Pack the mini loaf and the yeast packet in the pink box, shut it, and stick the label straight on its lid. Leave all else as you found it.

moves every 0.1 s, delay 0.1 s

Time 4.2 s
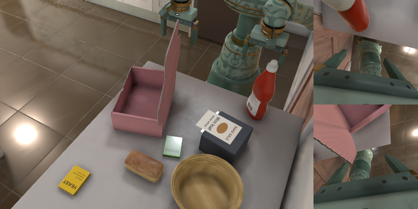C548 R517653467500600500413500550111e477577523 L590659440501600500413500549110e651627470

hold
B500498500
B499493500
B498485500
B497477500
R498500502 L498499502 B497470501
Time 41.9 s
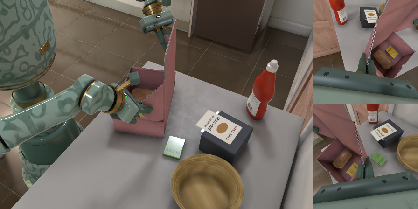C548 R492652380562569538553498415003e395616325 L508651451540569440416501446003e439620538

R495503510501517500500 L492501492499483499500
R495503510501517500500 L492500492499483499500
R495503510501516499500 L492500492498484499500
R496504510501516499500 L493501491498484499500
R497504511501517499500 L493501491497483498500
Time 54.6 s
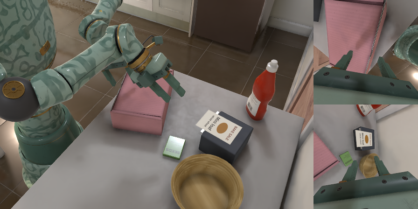C548 R512644384566571474566429474050e427603345 L471666430536593492409537519075e457612508

L509483549
R500499501 L509487553
L509488554
L509488554
L509488553
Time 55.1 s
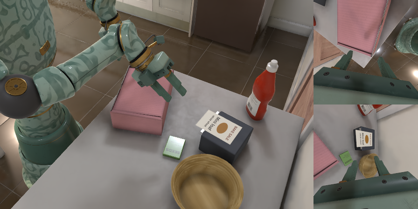C548 R512644384565571473566430474050e427603346 L475657456536593492409537519075e453604535

L509489550
L507491542
L505493529
L502496516
L501498506
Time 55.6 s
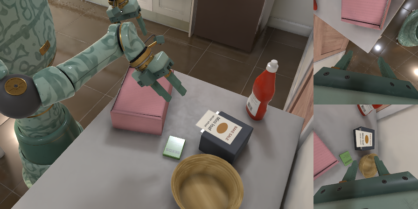C548 R512644384565571473566429474050e427603346 L478653476536593492409537519075e445597551

L500500501
L500500500
hold
B501503498
B503510493
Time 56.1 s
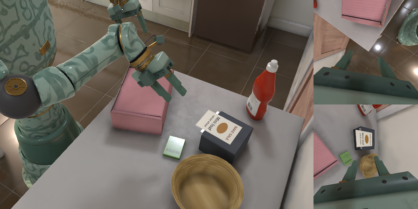C548 R512644384565571473566429474050e427603346 L479653478536593492409537519075e444596552

B506521485
B509533478
B512544471
B514551466
B516556462
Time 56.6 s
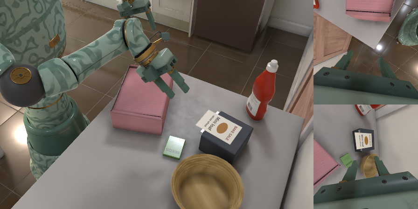C548 R515644389563571468563429468050e427603358 L490652485535593489411537527075e462596562

B517558461
B517559460
B516556462
B515552464
B513545469
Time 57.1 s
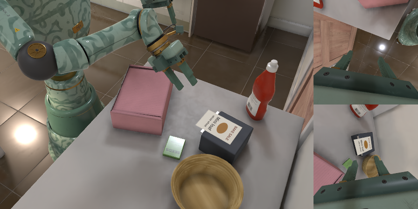C548 R521644395558571460559429461050e429603374 L509653494533593485415537538075e488596573

B510537475
B507526483
B504514491
hold
hold
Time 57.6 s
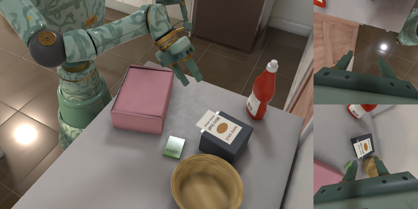C548 R525644399555571456556429457050e432603385 L519653498532593483418537544075e506596579

hold
hold
hold
hold
hold
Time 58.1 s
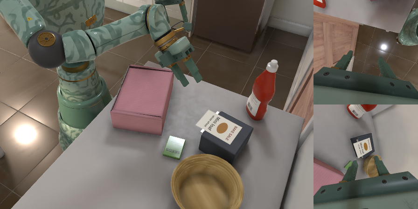C548 R525644398555571456556429457050e432603385 L519653498532593483418537544075e506596579

hold
hold
hold
R502505499
R504513496
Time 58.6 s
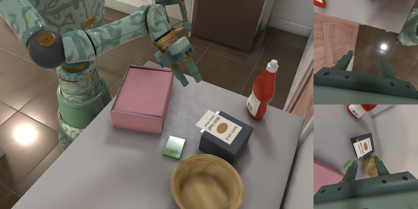C548 R525644398555571456556429457050e432603385 L519653498532593483418537544075e506596579

R509526493
R513536491
R516543489500499499500
R516543488
R514536489
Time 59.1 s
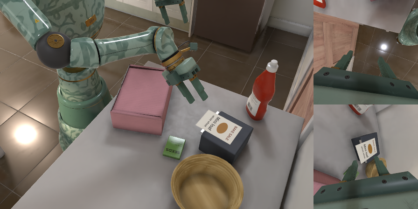C548 R531661394556571456556429457050e434607390 L519653498532593483418537544075e506596579

R513528491
R512521491
R510515492500500500484
R506507495
R503500498500499500485
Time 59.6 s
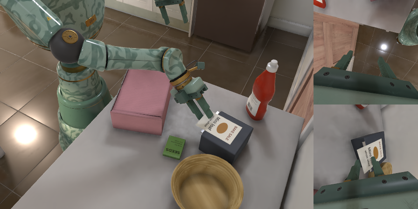C548 R537674389556571456556429457034e440610400 L519653498532593483418537544075e506596579

R501497499
R501496499501500500489
R501496499
hold
R500498500
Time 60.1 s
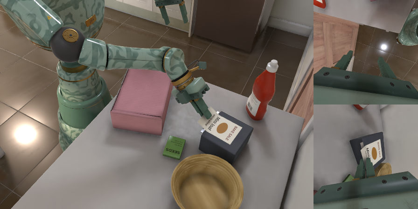C548 R538672388556571457557430457006e440609399 L519653498532593483418537544075e506596579

hold
R500499500
R500499500500500500495
hold
hold
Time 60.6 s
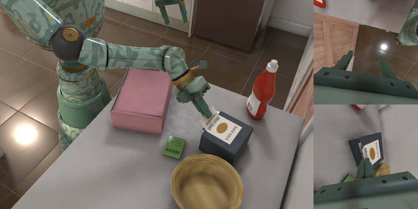C548 R538670388557570457556429458000e440609399 L519652498532593483418537544075e506596579

hold
hold
R498504501501500501500
hold
hold
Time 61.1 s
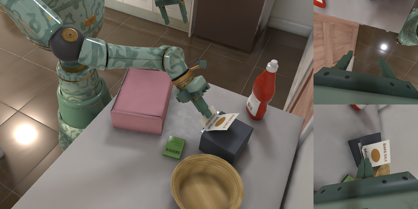C548 R538670388557570456556428458000e440609399 L519653498532593483418537544075e506596579

R499502500
R500499499
R502493498
R505487496501500501500
R506482495501500501500
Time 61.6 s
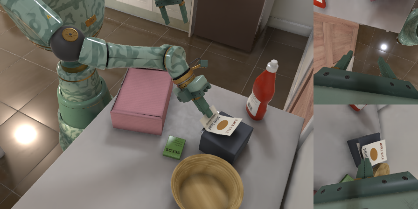C548 R539669387556571457556429457000e440608399 L519653498532593483418537544075e506596579

R506479495501500501500e506486496
R507475494
R506471494
R503463497
R500458500
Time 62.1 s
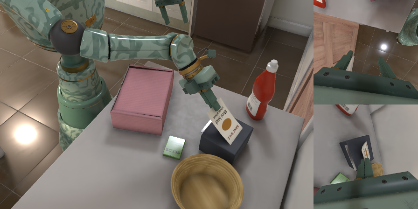C548 R543654384555572458557430456000e442600395 L519653498532593483418537544075e506596579

R498465501
R498476501
R500488501
R500496500
hold
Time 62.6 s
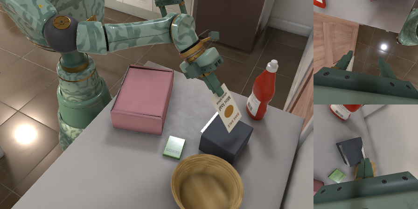C548 R542643385555572458557430456000e442596392 L519653498532593483418537544075e506596579

hold
hold
R494500503499499500500 L498500495499499502495
R486500508499497499500 L495502488498498504480
R474500515499495498500 L491503477497496508500
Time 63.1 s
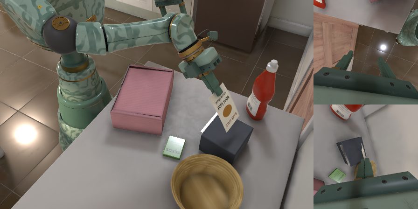C548 R540643386557571458557430458000e439597390 L518653495530594482416535542055e507597577

R465500520499493497500e470507474 L488504468496495511483
R458501524499491496500e466507473 L486505461495494513500
R455501526498490496500 L486506459494493514482
R453501528498490496500 L485506457493493514500
R454500528498491496500 L485506458494493514488
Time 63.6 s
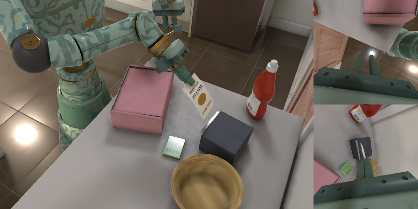C548 R519643399567566466558424469000e422602377 L511656475510596475406517529020e510602561

R455501527498491496500 L485505460494494514500
R455501527498490497500 L487505464494494513495
R454500528499490497500e470504489 L491503473495495509500
R454500528499490496500e471504492 L494502483497497505500
R456501527498491496500e472505493 L496500493
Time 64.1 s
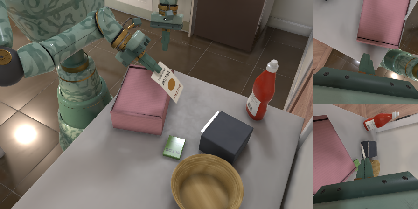C548 R495643413577560477557420481000e406605371 L506658459494594467402501520000e509607549

R459501525498491496500 L498500498499500501500
R470500519499493497500
R481500512499496499500
R492500506
R497500502500499500500
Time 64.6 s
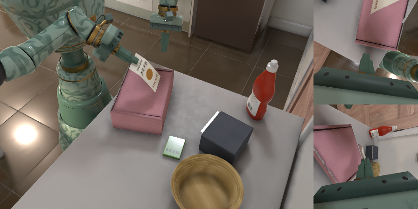C548 R481643421581556483555417489000e397607370 L505658458493594466402500520000e509607549

hold
hold
R500500500
hold
R500502500
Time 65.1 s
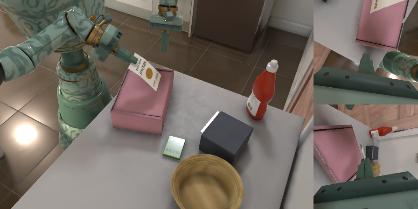C548 R481643421581556484555417489000e397607370 L505658458493594466402500520000e509607549

R500507500499500499500 L500499499
R500515501499500497500 L499499497
R500523501499500495500 L499499496
R499527501499499495500 L499499495
R497526501 L498499494500499500500
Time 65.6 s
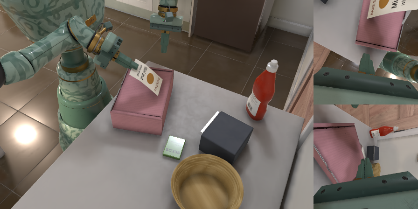C548 R481652421584551483550414491000e394612372 L505658457493594466402500520000e509607547

R493523502500500499500e496507504 L498499494
R490521502e495506503 L498499494
R489520503e494506503 L497500489
R490520502 L495502480
R492518501 L494504468
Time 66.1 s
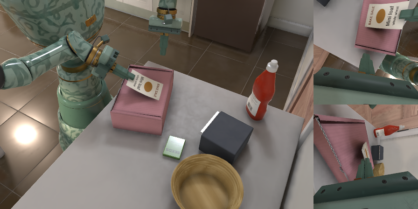C548 R477663422585550483549413491000e392615374 L504659451493594466402500519000e509608541

R495516500 L492506457
R497512500 L490507451
R498508500 L489508450500500499500
R498504501 L491511457
L493515468
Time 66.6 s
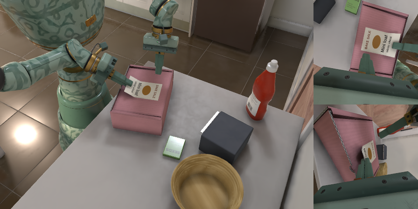C548 R475669422585550483549413491000e390617375 L499663427493594467402500519000e502609517

L496517480
L498517490
L499513496
L500508499
R500500500 L500504500
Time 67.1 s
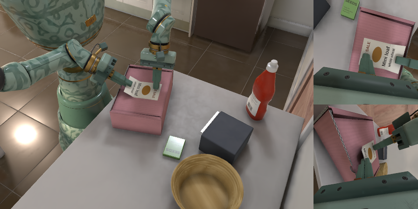C548 R475669422585550483549414491000e390618375 L498670421493594467402500519000e498612511

hold
hold
R502496500500500500513
R503493500500499499520
R498492501 L500503501
R491492502
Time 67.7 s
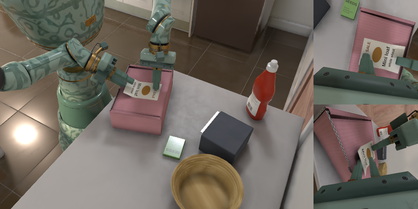C548 R476668422585550483549413491021e391617375 L498670421494594467402500519000e498612511

R482492504
R477492502500500501507 L501503501
R482491487501501502500e485483488
R491488469501500503509
R498486455501500505500 L501501501
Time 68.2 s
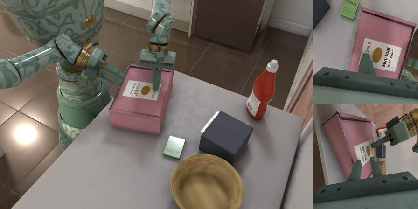C548 R467663420584551484550414490037e383610370 L498670421494594466402500519000e498612511

R500486448501500506508 L500498501
R502485446501500506500 L496495502
R502484446501500506509 L489493503
R501485447501500507500 L480496505
R501485447501500507507 L474499506
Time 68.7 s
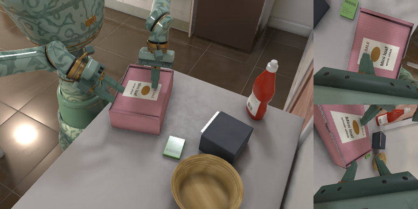C548 R468656395579559485558420489054e373593363 L496669422494594467402500519000e498612512

R501486451501500505500 L480503505
R501488459501500504500 L490506502
R501493476 L497507501
R501497492 L499506500
L500501501
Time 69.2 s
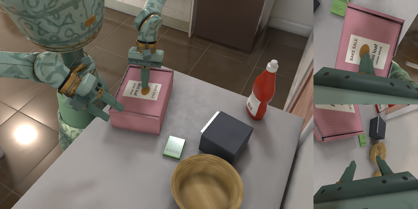C548 R468650373574566487565425488061e366582362 L488671423494594467402500519000e497614513

L499499501
R500500500 L496495501
L491492502
L482494504
L475499506
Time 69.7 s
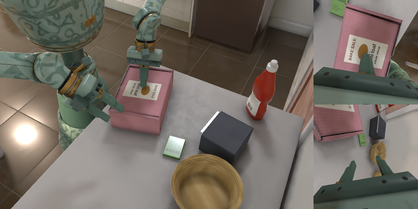C548 R469650373573567486565425488061e366582362 L486669424494594467402500519000e498614514

L479504505
L488506502
L495507501
L499506501
L500504500
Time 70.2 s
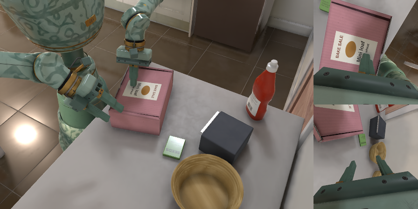C548 R468650373573567486565425488061e366582362 L478671425494594467402500519000e496616514

hold
hold
hold
L500496500
L501487502500500500512
L503476510
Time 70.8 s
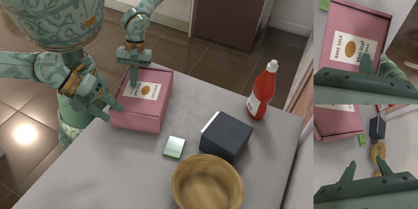C548 R468650373573567486565425488061e366582362 L478670425494594467402500519000e497615514

L504469521500500500525
L506466532
L508467540500500501522
L508470543
L508472540501500500504
